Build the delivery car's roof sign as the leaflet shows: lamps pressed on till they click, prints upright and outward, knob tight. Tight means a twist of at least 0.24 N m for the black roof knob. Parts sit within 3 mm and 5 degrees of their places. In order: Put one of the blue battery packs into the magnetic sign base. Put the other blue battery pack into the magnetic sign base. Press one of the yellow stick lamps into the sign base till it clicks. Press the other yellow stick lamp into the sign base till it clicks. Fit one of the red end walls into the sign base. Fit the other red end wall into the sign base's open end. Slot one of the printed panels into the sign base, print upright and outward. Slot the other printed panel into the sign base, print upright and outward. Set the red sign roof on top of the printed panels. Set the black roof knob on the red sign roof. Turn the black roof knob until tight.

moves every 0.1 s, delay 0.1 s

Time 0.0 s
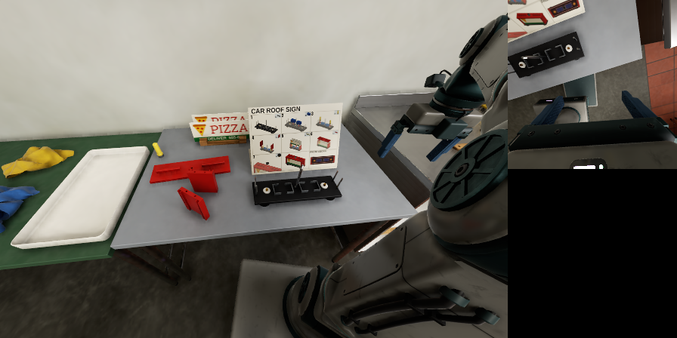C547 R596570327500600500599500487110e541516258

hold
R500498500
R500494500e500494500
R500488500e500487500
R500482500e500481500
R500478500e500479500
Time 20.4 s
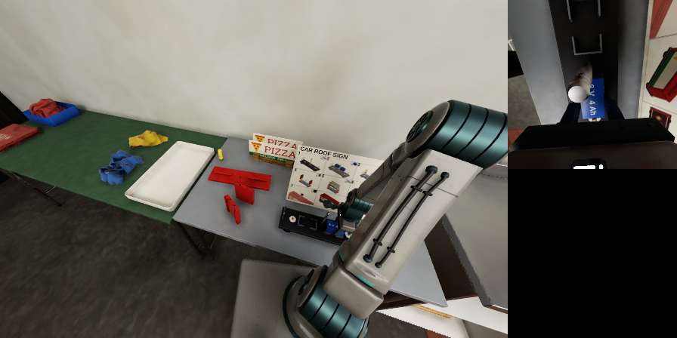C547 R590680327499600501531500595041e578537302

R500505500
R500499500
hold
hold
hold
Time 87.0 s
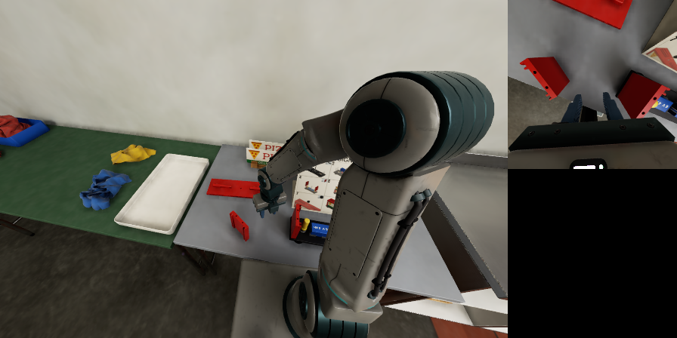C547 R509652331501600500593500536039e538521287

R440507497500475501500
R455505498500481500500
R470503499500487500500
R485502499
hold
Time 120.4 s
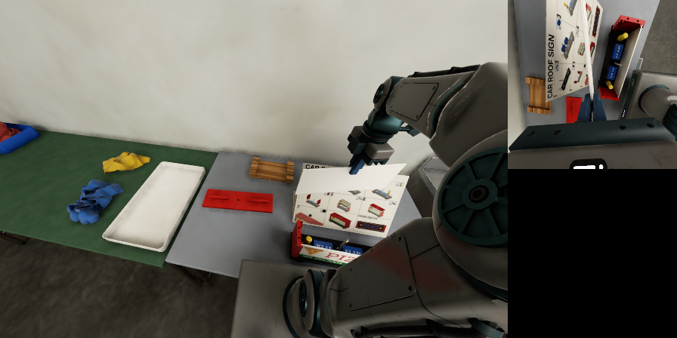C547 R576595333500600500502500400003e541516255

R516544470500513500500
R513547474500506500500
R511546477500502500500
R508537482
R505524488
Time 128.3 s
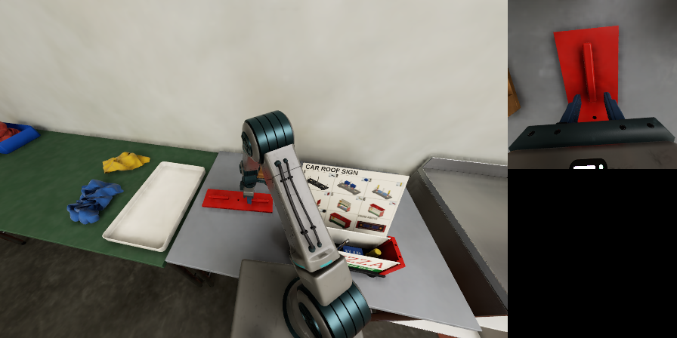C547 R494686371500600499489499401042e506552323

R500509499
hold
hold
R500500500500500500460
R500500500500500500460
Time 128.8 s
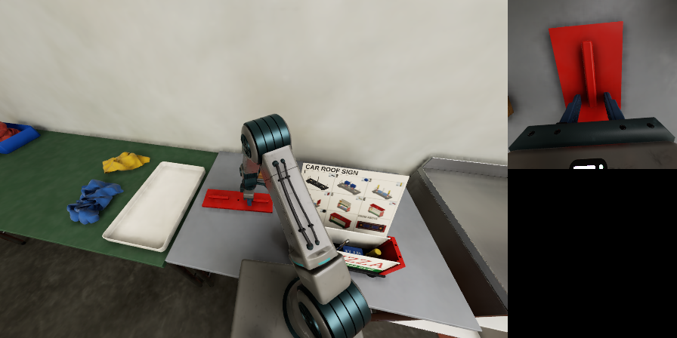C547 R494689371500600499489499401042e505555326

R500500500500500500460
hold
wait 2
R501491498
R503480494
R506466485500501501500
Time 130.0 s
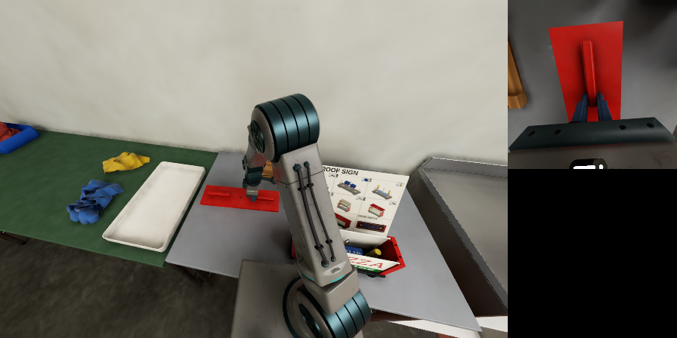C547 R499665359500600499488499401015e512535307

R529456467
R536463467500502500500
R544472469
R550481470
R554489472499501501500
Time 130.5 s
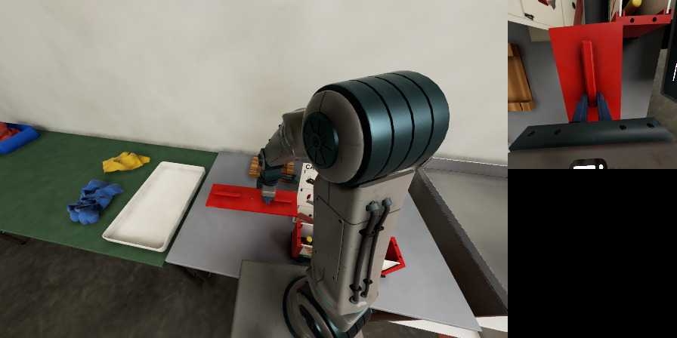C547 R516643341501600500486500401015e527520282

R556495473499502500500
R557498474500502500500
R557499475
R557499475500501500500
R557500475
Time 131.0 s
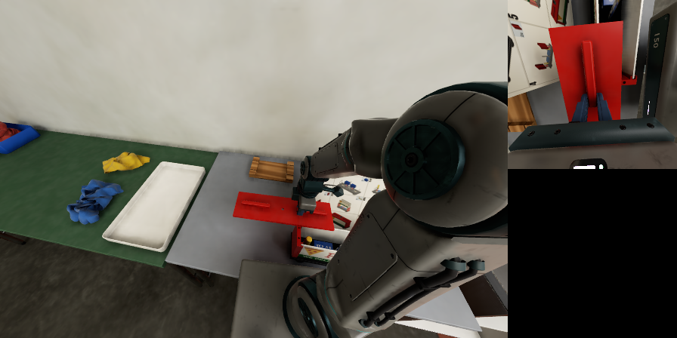C547 R545640327500600500484500401015e539517267

R557500475500502500500
R558499475
R558499475
R557500475500501499500
R556502476500502499500
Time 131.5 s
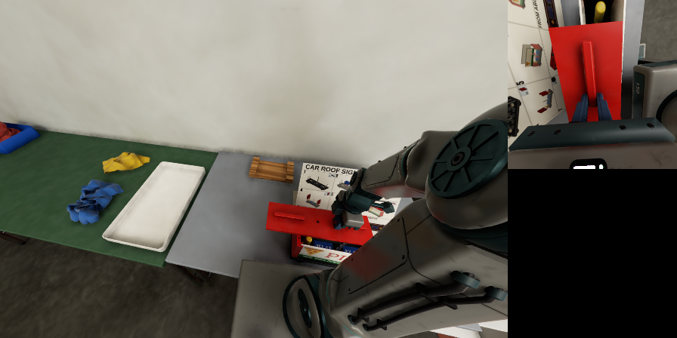C547 R575641313499600500483500402015e544516262

R551503477
R538506482
R524508488
R512506494500501500500
hold
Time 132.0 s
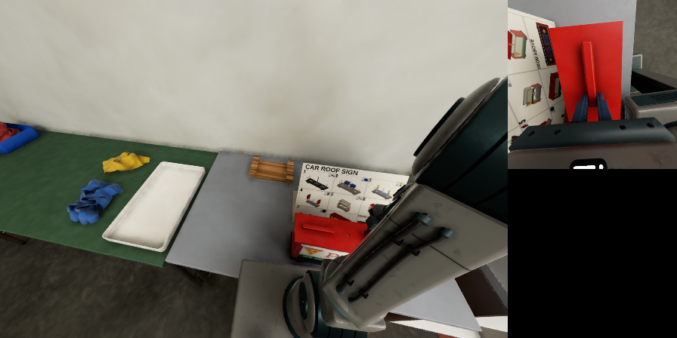C547 R597643302500600500481500402015e548518272

hold
hold
R500500500
R501503500
R501505499
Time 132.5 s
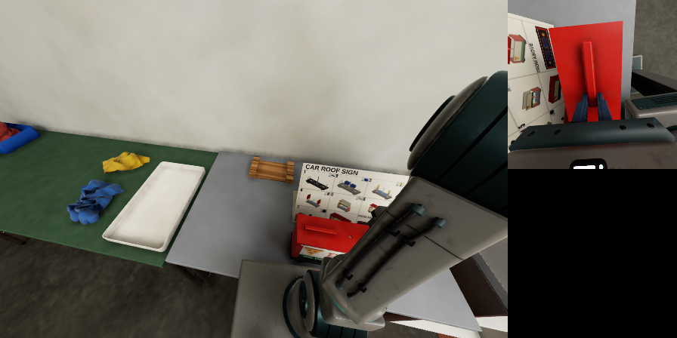C547 R598644302501600500480500402015e548518273

R501505499
R500504499
R500504500
R500504500500499501500
R500504500
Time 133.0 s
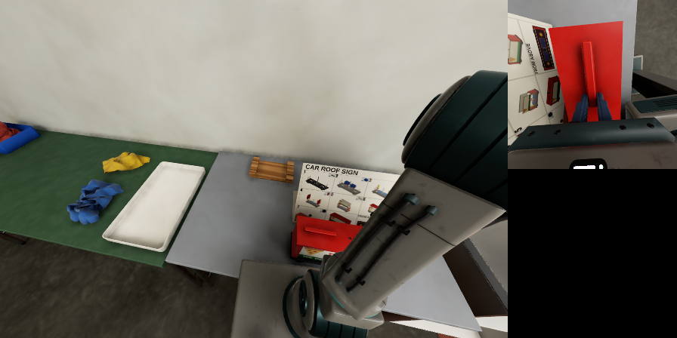C547 R598647301500600500480500402015e549519277

R500504500
R499504500
R499504500
R500504500
R500505500
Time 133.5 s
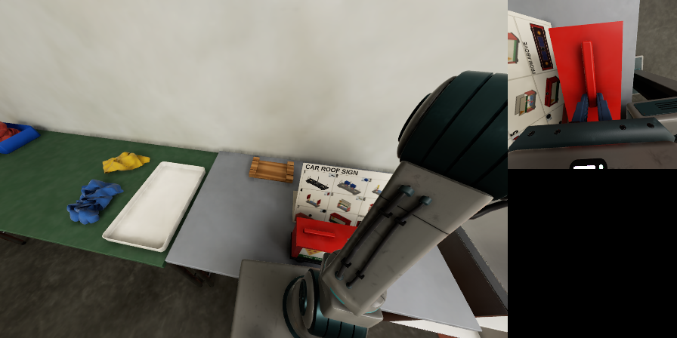C547 R598650301500600500481500402015e551520281

R500505500
R500504500
R499505500
R500499500500500501500
hold
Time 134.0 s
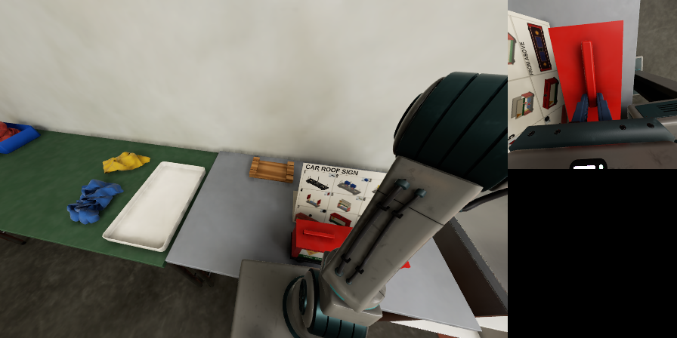C547 R599652301500600499481499402015e552521283

hold
hold
hold
hold
R499499500501500501500
hold
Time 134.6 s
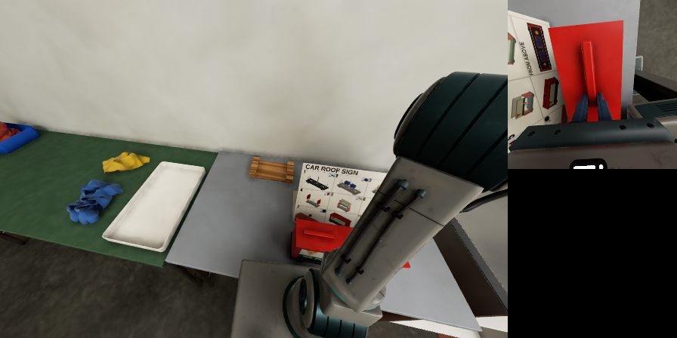C547 R599652301500600499481499402015e551520283

R499500499
R499500499500501501500
R499500499500502501500
hold
hold
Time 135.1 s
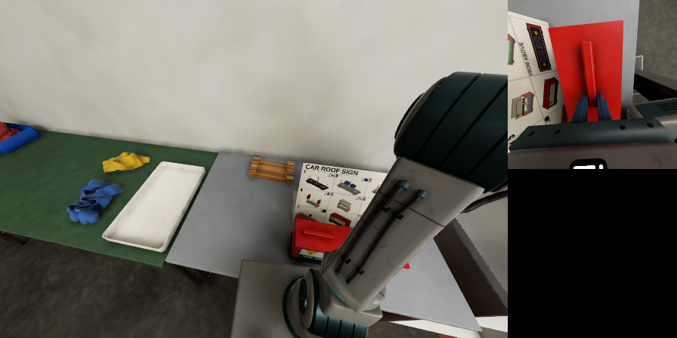C547 R598652301500600499480499402015e551520283

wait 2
R500500500
hold
R500500501500499500500
hold
R501500500
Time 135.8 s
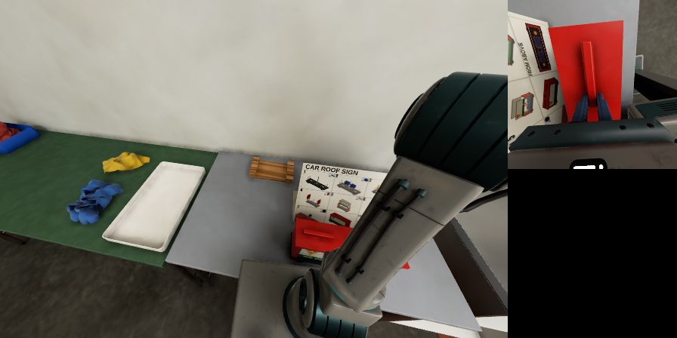C547 R598652301500600499480500402015e552521283

hold
hold
R500500500500500500500
hold
hold
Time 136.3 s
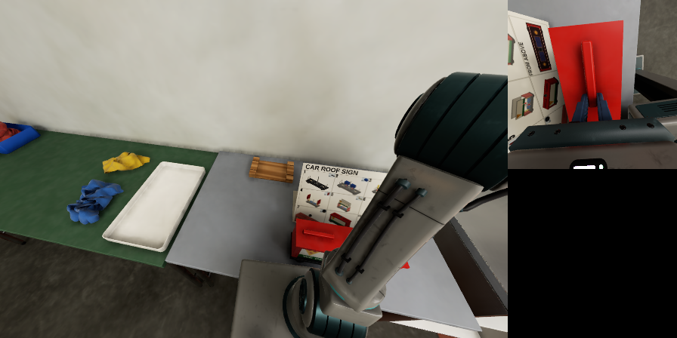C547 R599652301500600500480500402015e552521283

R500500500
R500502500
R500503500
R500504499
R500499500500500500500
hold
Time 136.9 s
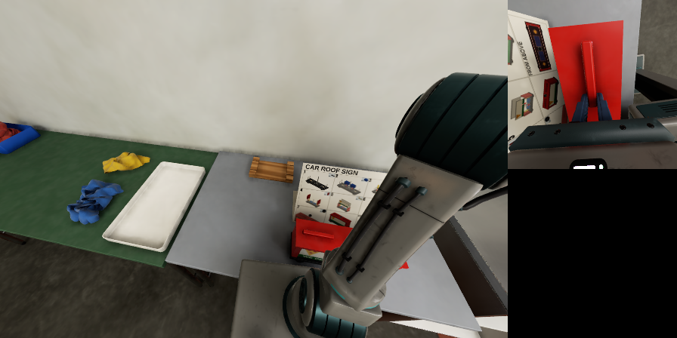C547 R599653301499600500480500402015e553521284

hold
hold
hold
hold
R500500500500500499515
hold
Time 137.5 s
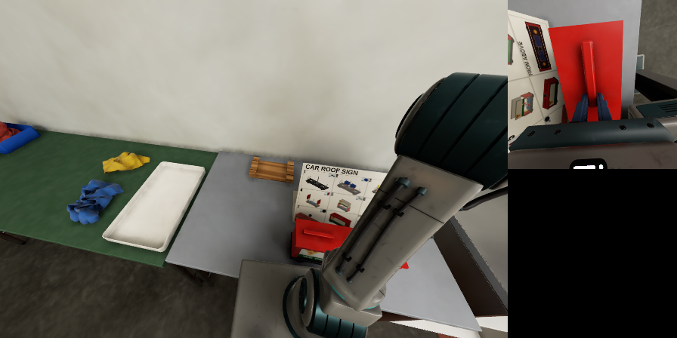C547 R599653301499600500480500402021e552521284

R500499499
R500494499
R500486500
R499475501
R499468500499500500530
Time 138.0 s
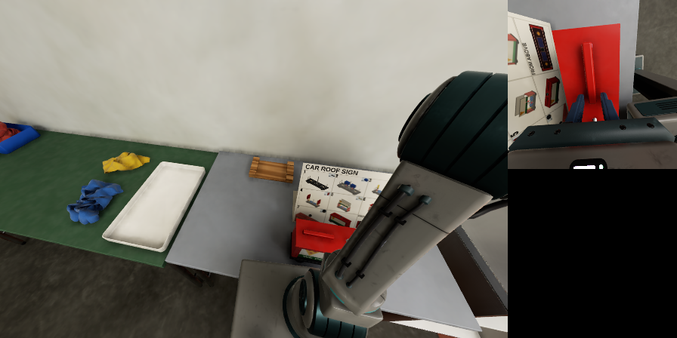C547 R599648301500600500480500402030e551520280

R500471499
R501479499
R500489500
hold
R500500501
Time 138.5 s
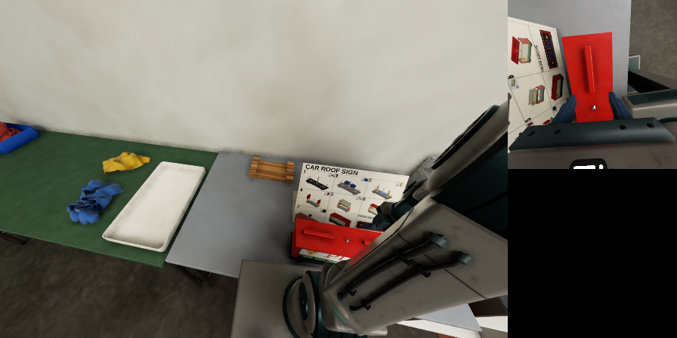C547 R598637301500600499480499402060e547517265

hold
hold
hold
B498500498
B490500492
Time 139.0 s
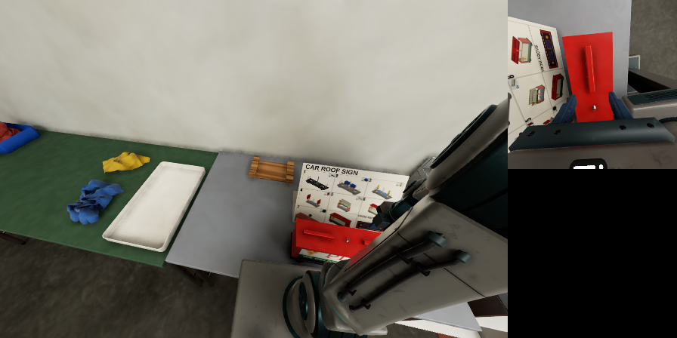C547 R598637301500600499480499402060e547517265

B478500481
B466501470
R500499497 B455502461
B447502455
B440503451
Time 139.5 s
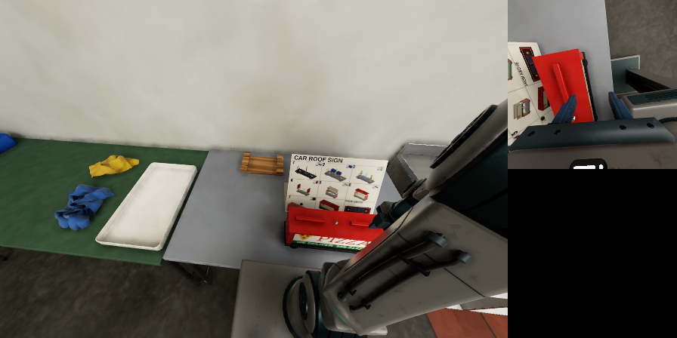C547 R598637301500600499480499402060e547517268

R500500499 B436503447
B434503445
B435503446
B439503447
B444503453
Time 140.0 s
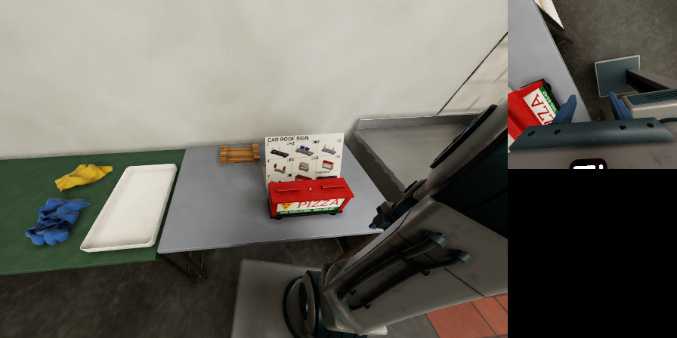C547 R599637301500600499480499402060e547517269

B452502461
B462502469
B473501478
B484501489
R499500502 B496501495
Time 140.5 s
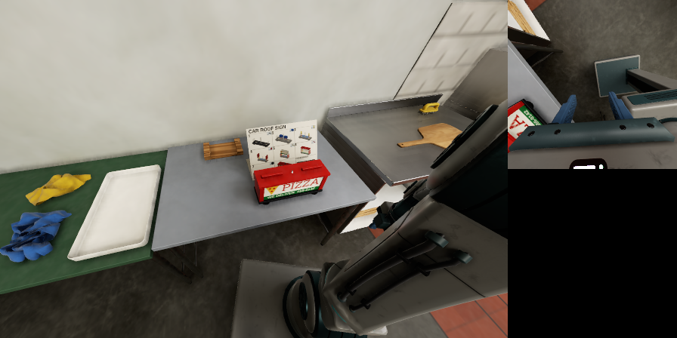C547 R599637301500600500480500402060e547517267

B507500489
B515500474
R501500501 B522500456
B528499443
R501500500 B533498432
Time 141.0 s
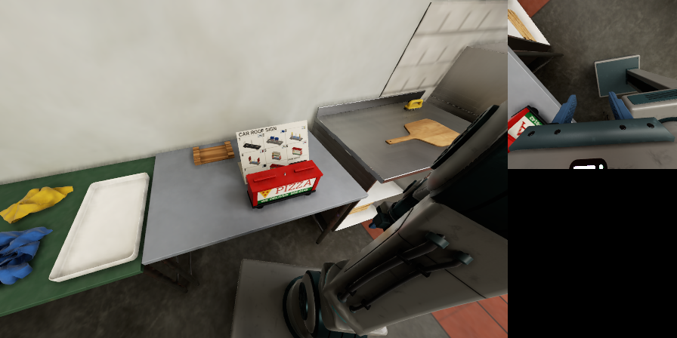C547 R598637301500600499480499402060e546517264

B537498426
B540497423
B540497422
B539497424
B537497430
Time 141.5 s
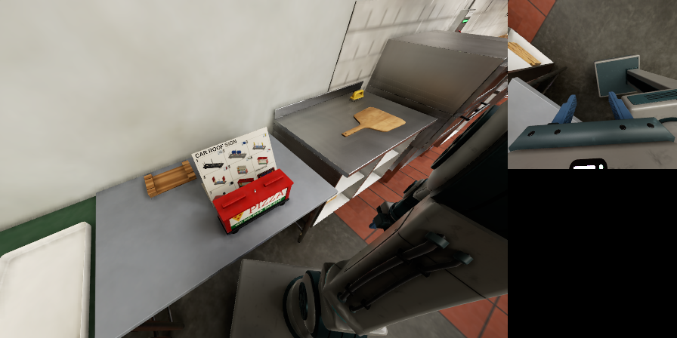C547 R599637301500600499480499402060e546517263

B533498437
B527498449
R500500499 B520499462
B513499476
hold
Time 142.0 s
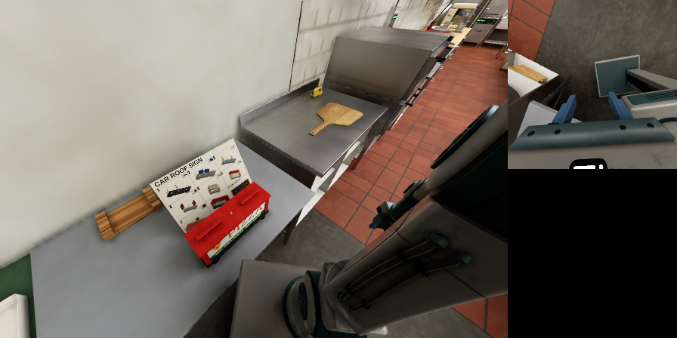C547 R599637301500600499480499402060e546517264

R499500500 B503499505
B506499517
B511500528
B516500539
B521500548
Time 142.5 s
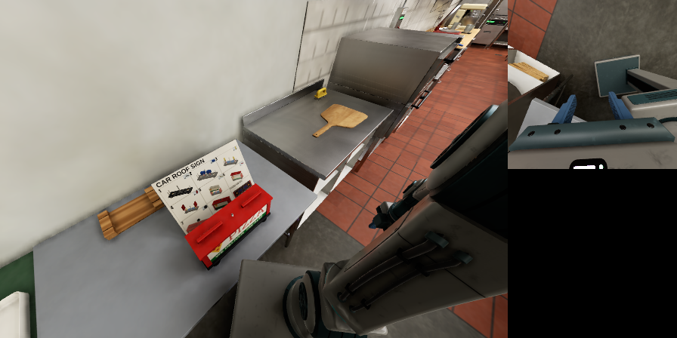C547 R598637301500600499480499402060e547517264

B524501556
R500500502500499500500 B527501564
R499500501 B530501571
B532502576
B534502582
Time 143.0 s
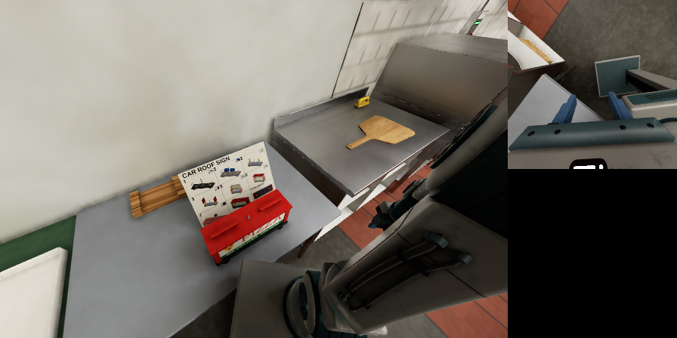C547 R598637301500600499481499402060e547517263

B535503583
B536503583
B535503583
B534503579
B532503576
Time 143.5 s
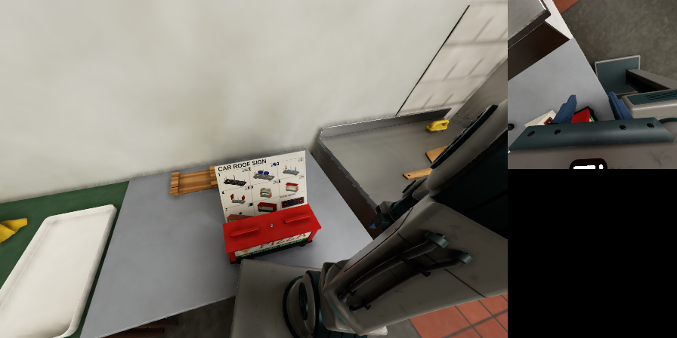C547 R598637301500600499481499402060e547517263

B530502569
B527502562
B524502554
B521501546
B516501535
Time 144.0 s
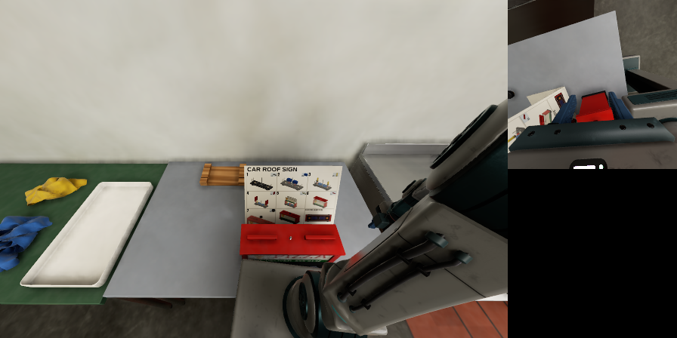C547 R598637301500600499481499402060e547517264

B511501525
B507501516
R501499498
R501500499500501500500
hold
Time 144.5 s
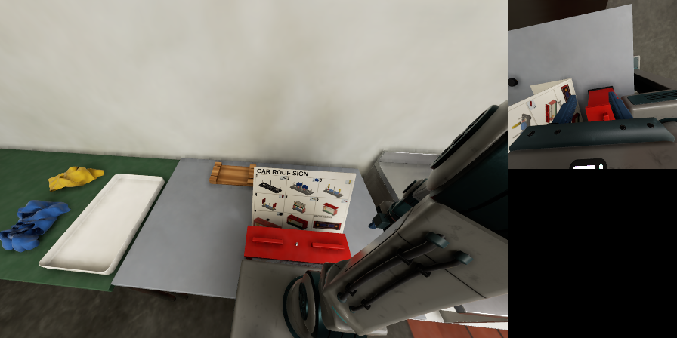C547 R598637301500600499481499402060e547517265

hold
hold
R506502509 B500500500
R513504520
R522506536
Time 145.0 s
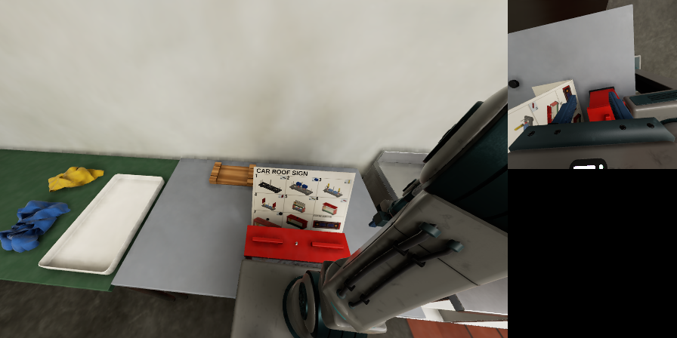C547 R600638304500600499480500402060e547517268

R529508547
R534510553
R535510556
R532510558501498500500
R527510559501495500500
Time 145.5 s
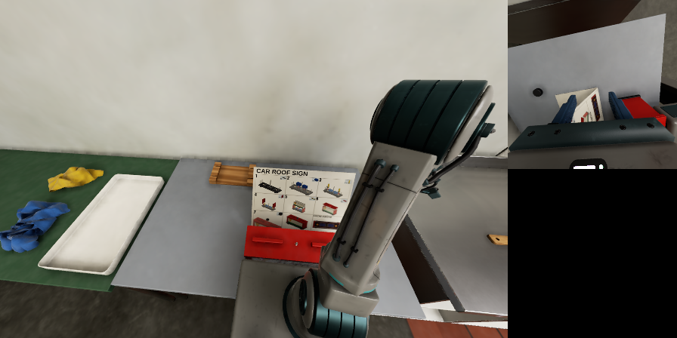C547 R617642330500600499480499402060e554526297

R514510561501487499500
R500510564501478499500
R490509566501473499500
R487510565500472500500
R487511564500471500500
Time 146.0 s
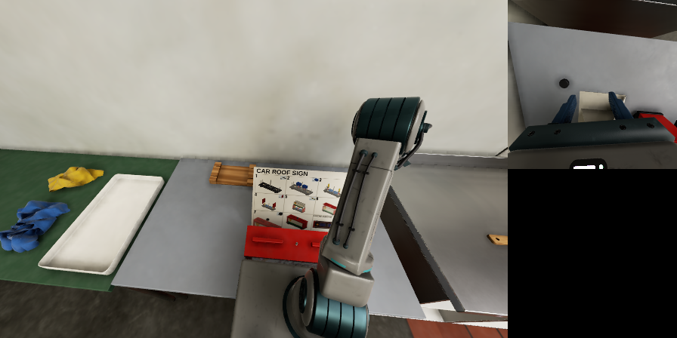C547 R619648364500600499514499401060e560540317

R489514559501471500500
R491525544501473500500
R495539527501473500500
R498551512501473500500
R500556503501474500500
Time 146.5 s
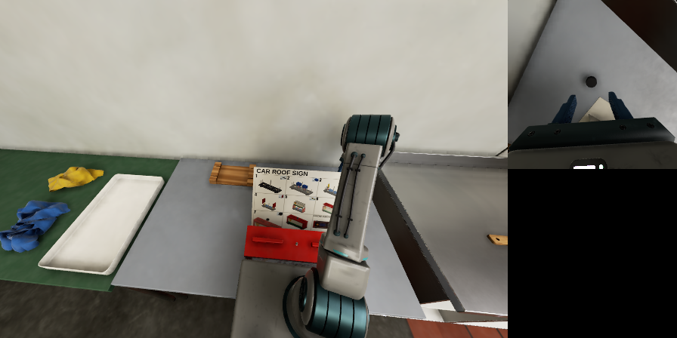C547 R615663387500600499562499422060e565556330

R500546500501480500500
R500531500501487500500
R500515500501493499500
hold
R500500500500500500500
